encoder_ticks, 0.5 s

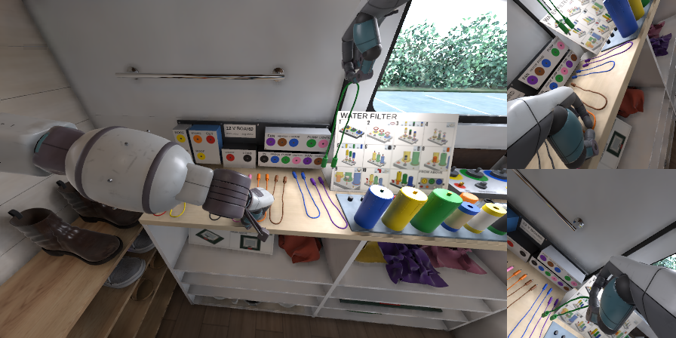R joints 154 51 -84 110 78 -102 54, 705 -243 389, -2 -21 -98, 100 -9 0, 0, tips 24 51 134, 28 67 135, 9 56 78. L joints -44 143 68 131 45 -64 67, 615 -4 0, 13 15 -98, -78 62 -1, 0, tips 24 -46 133, 27 -71 134, 8 -54 93. Torso joints 288. Base. Head 0 35. Camera 263 0 454, 81 0 -58, 0 -100 0
3797,2632,1089,3298,2932,890,2661,0,24,51,134,28,67,135,9,56,78,1553,3677,2817,3540,2556,1323,2810,0,24,-46,133,27,-71,134,8,-54,93,288,0,0,2048,2047,2452

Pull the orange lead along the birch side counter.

3797,2631,1089,3297,2932,890,2661,0,24,57,131,29,63,133,9,56,78,1551,3677,2815,3540,2555,1322,2809,0,24,-51,134,27,-67,136,8,-54,93,288,0,0,2048,2047,2452
